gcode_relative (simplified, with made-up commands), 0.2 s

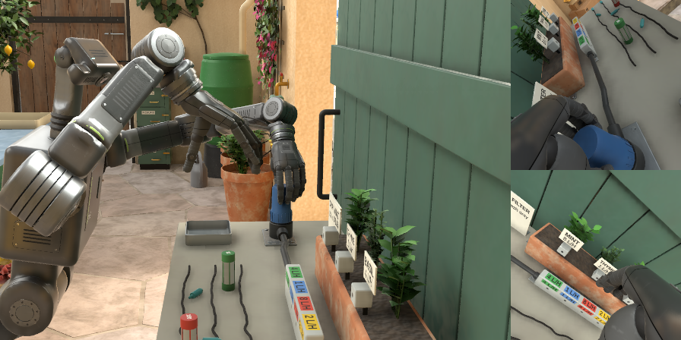R 394 -333 296, 0 0 -100, 100 0 0, 96, tips 15 -12 123, 21 106 124, 4 106 125, -13 107 122, -28 104 102. L 553 114 114, -1 0 -100, -8 100 0, 41, tips 15 -20 124, 21 -76 126, 4 -76 125, -13 -71 122, -27 -73 109. Base. Camera 369 -1432 548, 8 97 -23, 100 -8 0

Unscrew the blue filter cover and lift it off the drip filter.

T2 G91 G1 X-0.5 Y-1.1 Z0.3 A0.4 B0.2 C20.8 S25.7
T2 M100 (thumb) 0.1 -1.8 -1.1
T2 M100 (index) -0.4 3.3 -0.8
T2 M100 (middle) -0.1 3.8 -0.9
T2 M100 (ring) 0.0 2.9 0.0
T2 M100 (little) -0.1 2.8 0.0
